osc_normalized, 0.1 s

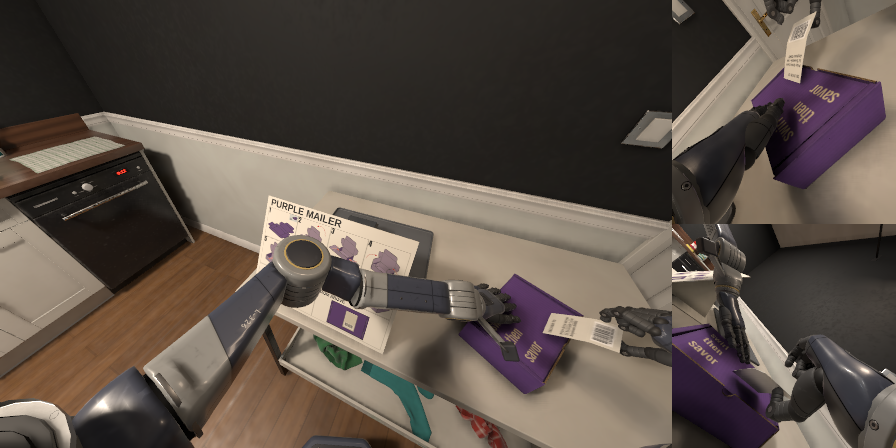R 365 -545 149, 67 30 -67, 47 53 71, 23, tips 20 18 106, 17 69 108, 6 44 74, -10 40 66, -22 39 60. L 412 -350 45, 8 -15 -99, -45 88 -17, 29, tips 55 -104 74, 27 -142 99, 4 -154 102, -18 -145 97, -40 -123 85. Base. Head 3 40. Camera 117 2 615, 76 4 -65, 5 -100 0

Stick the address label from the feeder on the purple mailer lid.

[-0.045, -0.026, 0.026, 0.000, 0.000, 0.000, 0.53, 0.000, 0.000, 0.000, 0.000, 0.000, 0.000, 0.000, 0.000, 0.000, 0.000, 0.000, 0.000, 0.000, 0.000, 0.000, 0.000, 0.000, 0.000, 0.000, 0.000, 0.000, 0.70, 0.000, 0.000, 0.000, 0.000, 0.000, 0.000, 0.000, 0.000, 0.000, 0.000, 0.000, 0.000, 0.000, 0.000, 0.000, 0.000, 0.000, 0.000, 0.000, 0.000]
